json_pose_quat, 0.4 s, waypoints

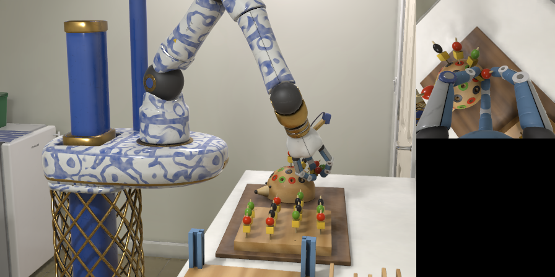R 484 -78 88, 27 49 -83, 35 -85 -39, 17, tips 0 -20 146, 16 9 146, -10 6 146. Base. Camera 558 -1656 503, -22 96 -20, 98 22 -1
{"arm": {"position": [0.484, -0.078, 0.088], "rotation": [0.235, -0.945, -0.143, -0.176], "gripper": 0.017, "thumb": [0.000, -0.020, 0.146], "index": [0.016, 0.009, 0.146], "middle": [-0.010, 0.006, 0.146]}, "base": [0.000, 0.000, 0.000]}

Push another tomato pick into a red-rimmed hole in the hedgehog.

{"arm": {"position": [0.483, -0.078, 0.088], "gripper": 0.022, "thumb": [0.000, -0.022, 0.147], "index": [0.019, 0.011, 0.146], "middle": [-0.012, 0.008, 0.146]}}
